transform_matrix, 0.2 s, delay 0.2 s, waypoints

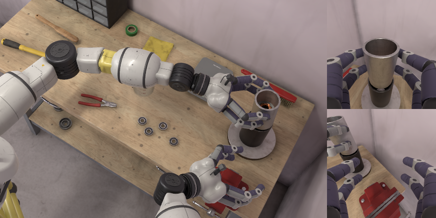R 910 -149 222, 91 -8 -41, -8 -100 0, 130, tips 29 -78 234, 29 78 235, -29 77 234, -29 -78 235. L 1104 32 268, 73 -66 -20, -67 -74 0, 86, tips 29 54 234, 29 -58 234, -29 -58 234, -29 54 234. Camera 329 -467 1636, 27 42 -87, 89 -46 5
right matrix: 0.407 -0.084 0.909 0.910 -0.036 -0.996 -0.076 -0.149 0.913 -0.002 -0.409 0.222; gripper: 0.130; thumb: 0.029 -0.078 0.234; index: 0.029 0.078 0.235; middle: -0.029 0.077 0.234; ring: -0.029 -0.078 0.235
left matrix: 0.145 -0.669 0.729 1.104 -0.133 -0.743 -0.656 0.032 0.981 -0.002 -0.196 0.268; gripper: 0.086; thumb: 0.029 0.054 0.234; index: 0.029 -0.058 0.234; middle: -0.029 -0.058 0.234; ring: -0.029 0.054 0.234

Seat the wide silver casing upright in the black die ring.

right matrix: 0.406 -0.084 0.910 0.908 -0.035 -0.996 -0.076 -0.149 0.913 -0.001 -0.407 0.223; middle: -0.029 0.078 0.234; ring: -0.029 -0.077 0.235
left matrix: 0.140 -0.670 0.729 1.099 -0.129 -0.742 -0.657 0.036 0.982 -0.002 -0.190 0.268; gripper: 0.071; thumb: 0.030 0.027 0.227; index: 0.029 -0.015 0.223; middle: -0.029 -0.015 0.223; ring: -0.029 0.015 0.224
